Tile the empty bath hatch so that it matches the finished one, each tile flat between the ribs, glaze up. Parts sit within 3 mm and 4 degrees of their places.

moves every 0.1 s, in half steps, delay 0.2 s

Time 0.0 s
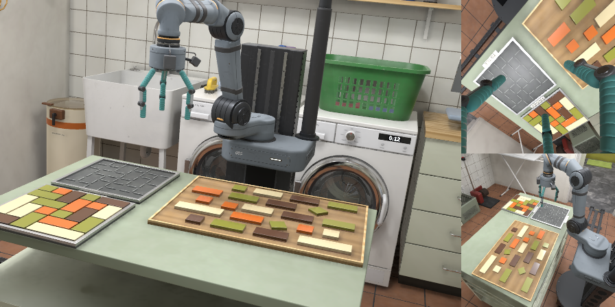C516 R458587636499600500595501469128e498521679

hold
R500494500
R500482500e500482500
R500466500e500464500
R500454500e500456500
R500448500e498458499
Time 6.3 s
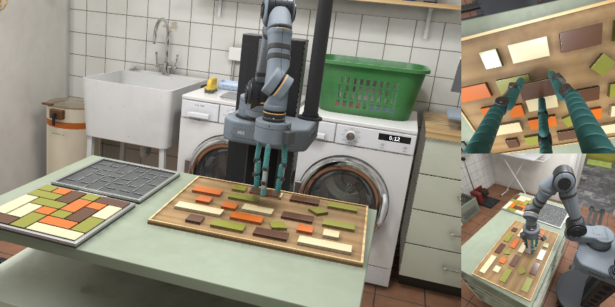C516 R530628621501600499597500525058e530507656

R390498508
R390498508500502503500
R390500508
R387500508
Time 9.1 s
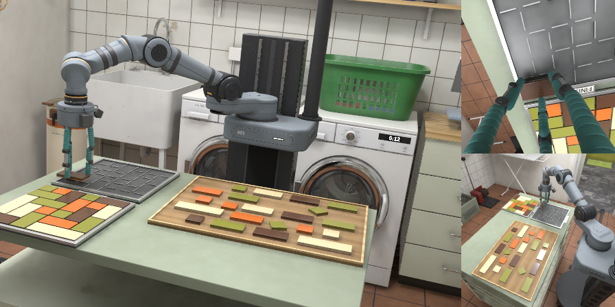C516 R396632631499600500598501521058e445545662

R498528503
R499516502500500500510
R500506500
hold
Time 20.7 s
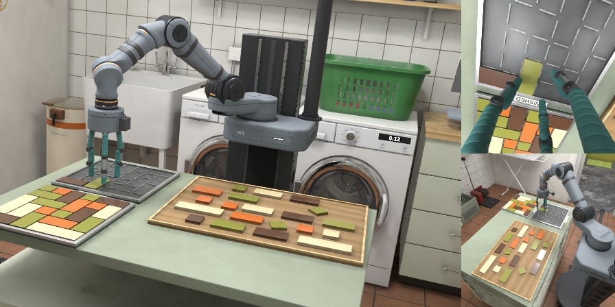C516 R420632626499600499575501566070e458529659

R597494457503510500500
R597496457501510498500
R597498457500508500500
R597498457500508500500
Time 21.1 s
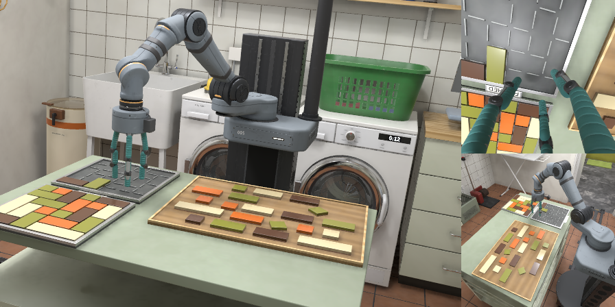C516 R440629617499600500579501561071e471523654

R600500456501508498500
R598500455501508498500
R598500455501508498500
R597500457500508500500
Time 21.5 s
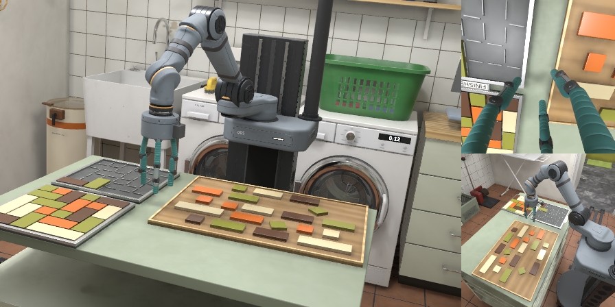C516 R464629606499600500584500555071e488520647

R597500457498508499500
R596500455498508499500
R596500455500508500500
R597500457500508500500
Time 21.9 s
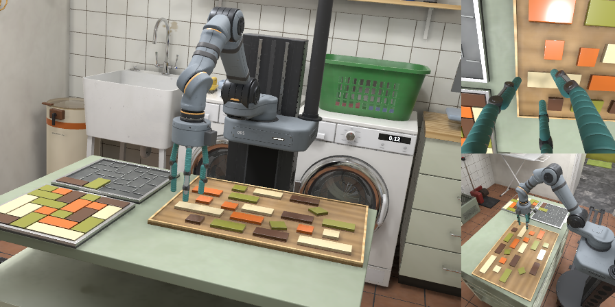C516 R483629598500600500587500550071e498519642

R598500455500510500500
R598500455498510499500
R598500455498508499500
R597500457500508500500
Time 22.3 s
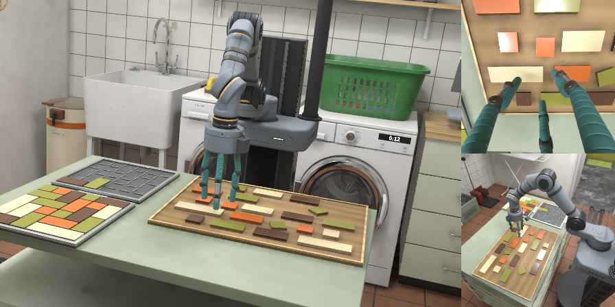C516 R505629588499600500590501544071e511521636

R598500455500508500500
R598502455498508499500
R597502457498508499500
R597500457498508499500
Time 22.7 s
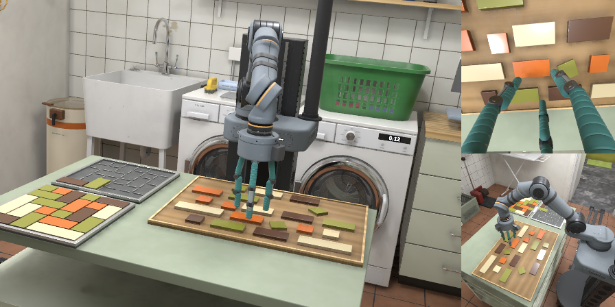C516 R526629578499600500593501538071e525525629

R596500455498508499500
R597502454498508499500
R597504454498508499500
R596506455498508499500
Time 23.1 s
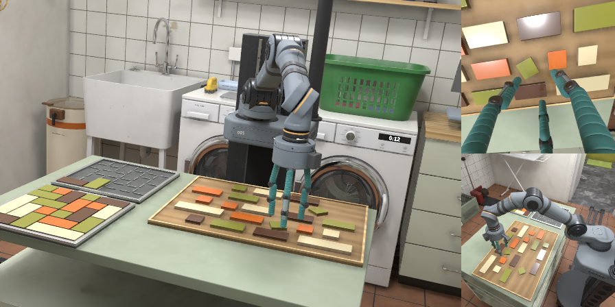C516 R548629568500600500595500531071e539533623

R578506462498506499500
R559506470497504500500
R536506480497504500500
R521506489
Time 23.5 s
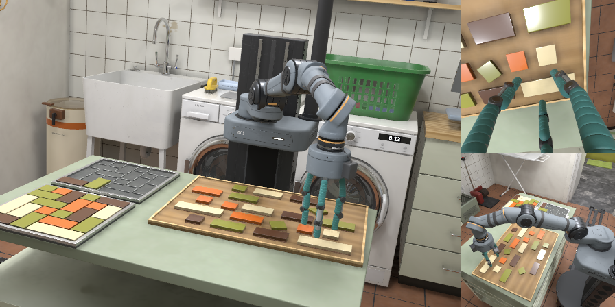C516 R566630560500600500597500526071e552548617

R508504493
hold
hold
hold
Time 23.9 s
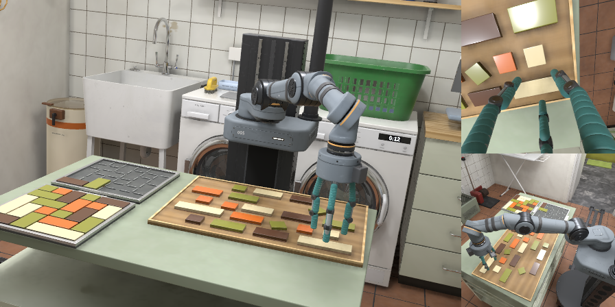C516 R571631558500600499597500525071e557555615

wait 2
R497508498
R494516495
R495518496
R498516499
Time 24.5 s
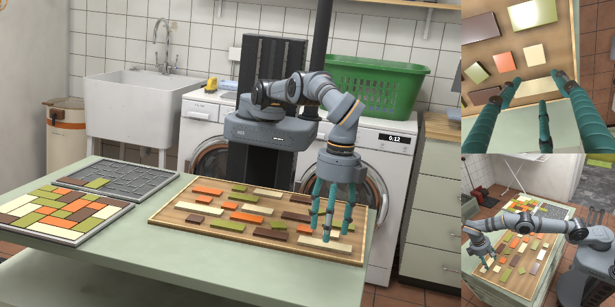C516 R570632558500600499597500525071e556555615

R500514500
R500512500500500500460
R500508500500500500460
R500504500500500500460
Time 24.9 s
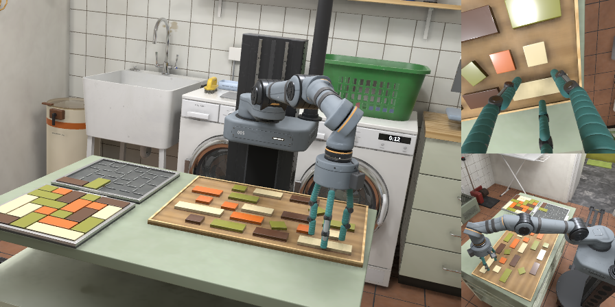C516 R570636557500600499597500525071e556557615

R500500500500500500460
R500500500500500500460
R500500500500500500490
R500498500500500500490
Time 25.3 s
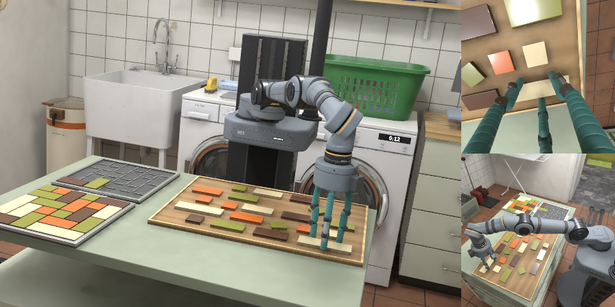C516 R570637557500600499597500525059e556558614

R496484502500500500490
R489470504
R469464514
R448468525
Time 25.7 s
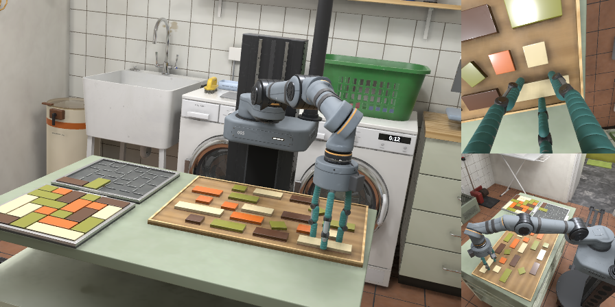C516 R569636557500600499597500525059e556557615

R422476535
R407484544
R399490548503502500500
R401494549
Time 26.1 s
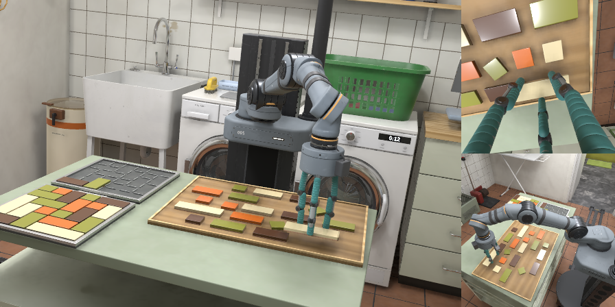C516 R559629562500600499597501525059e548542619

R399496548502502501500
R400498546
R400500546
R400500546
